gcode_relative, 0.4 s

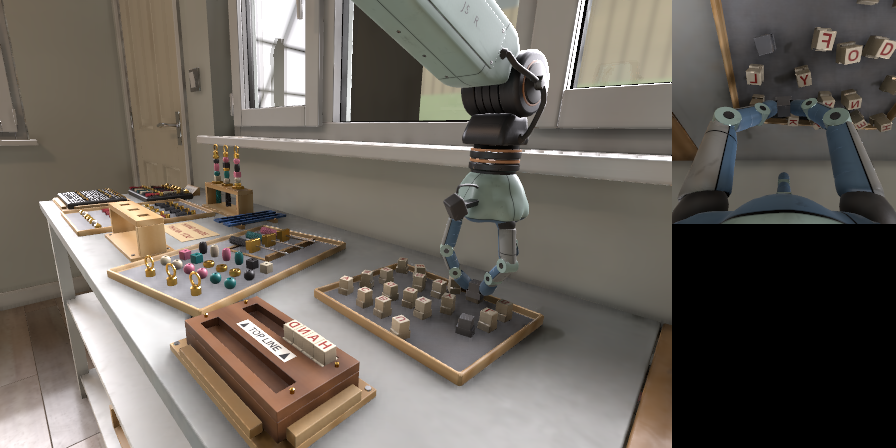R 646 -118 810, 0 0 -100, 52 85 0, 80, tips 0 -16 146, 14 8 147, -97 56 127. Base. Camera 183 -297 1003, 69 68 -25, 71 -71 2

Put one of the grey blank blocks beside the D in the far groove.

G91 G1 X-64.1 Y22.4 Z30.4 A-1.9 B1.5 C-27.2 S76.4
